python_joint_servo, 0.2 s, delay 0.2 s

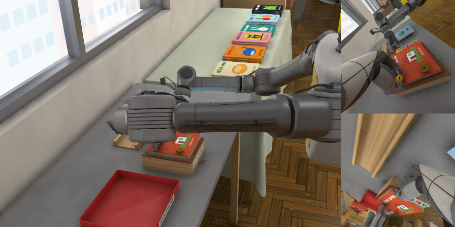R joints 33 42 -26 76 -81 78 -75, 625 -137 69, 0 100 -4, 0 -4 -100, 0, tips 18 46 133, 18 58 135, 7 49 68, -11 47 60. L joints 88 47 -102 88 -52 31 133, 604 17 88, 0 0 -100, -17 99 0, 25, tips 15 -28 134, 26 -70 135, 7 -70 135, -11 -47 61. Torso joints 654. Base. Camera 139 1069 816, 32 -82 -47, -94 -34 -5
right.servo_j([0.584, 0.724, -0.455, 1.330, -1.420, 1.360, -1.314])
right.gripper.move(0.000)
right.move_thumb(0.018, 0.046, 0.133)
right.move_index(0.018, 0.058, 0.135)
right.move_middle(0.007, 0.049, 0.068)
right.move_ring(-0.011, 0.047, 0.060)
left.servo_j([1.538, 0.824, -1.783, 1.537, -0.902, 0.545, 2.328])
left.gripper.move(0.025)
left.move_thumb(0.015, -0.028, 0.134)
left.move_index(0.026, -0.070, 0.135)
left.move_middle(0.007, -0.070, 0.135)
left.move_ring(-0.011, -0.047, 0.061)
torso.move(0.654)
base.move(0.000, 0.000, 0.000)

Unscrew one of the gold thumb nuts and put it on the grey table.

right.servo_j([0.583, 0.724, -0.454, 1.329, -1.419, 1.360, -1.315])
right.move_thumb(0.021, 0.080, 0.114)
right.move_index(0.026, 0.022, 0.113)
right.move_middle(0.007, 0.048, 0.068)
left.servo_j([1.438, 0.683, -1.612, 1.245, -0.766, 1.079, 1.632])
left.gripper.move(0.033)
left.move_thumb(0.015, -0.025, 0.134)
left.move_index(0.026, -0.074, 0.135)
left.move_middle(0.007, -0.075, 0.135)
left.move_ring(-0.011, -0.044, 0.070)
